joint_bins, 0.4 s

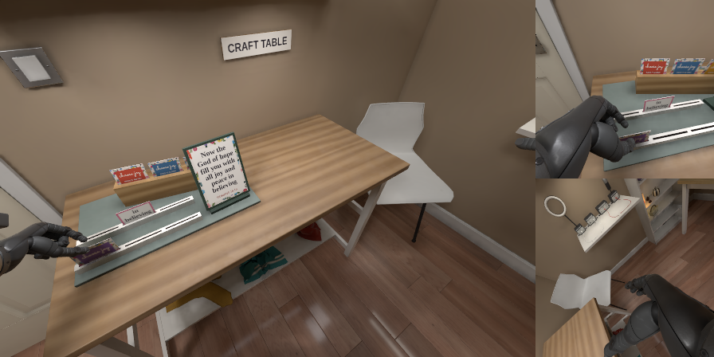R joints 5 123 27 136 -101 75 2, 428 -315 352, 84 25 -47, 4 -91 -42, 96, tips 15 -12 123, 21 106 124, 4 106 125, -13 107 122, -28 104 102. L joints 110 135 -109 129 68 -44 62, 279 514 95, 41 -37 -83, -63 -77 3, 10, tips 15 -29 124, 15 -65 125, 7 -43 74, -10 -40 66, -22 -39 60. Torso joints 242. Base. Camera 117 20 538, 72 18 -67, 22 -98 -2

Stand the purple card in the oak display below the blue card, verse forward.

128 128 128 128 128 128 128 255 128 128 128 128 128 128 128 128 128 128 128 128 128 128 128 129 128 123 127 124 132 128 14 128 124 128 128 130 128 128 128 128 128 128 128 128 128 128 128 128 128 128
